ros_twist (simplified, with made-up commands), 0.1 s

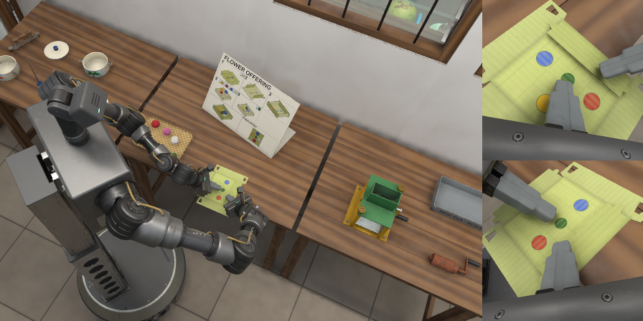R 486 -155 20, 1 77 -64, 100 -1 0, 0. L 471 -89 16, 61 -28 -74, -41 -91 0, 0. Base. Camera 24 -808 1768, 30 39 -87, 84 -53 5

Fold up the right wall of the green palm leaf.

right_twist: {linear: {x: 0.035, y: -0.053, z: 0.031}, angular: {x: 0.00, y: 0.00, z: 0.00}}
right_gripper: {position: 0.000}
left_twist: {linear: {x: 0.000, y: 0.000, z: 0.000}, angular: {x: 0.00, y: 0.00, z: 0.00}}
left_gripper: {position: 0.000}
cmd_vel: {linear: {x: 0.000, y: 0.000}, angular: {z: 0.00}}
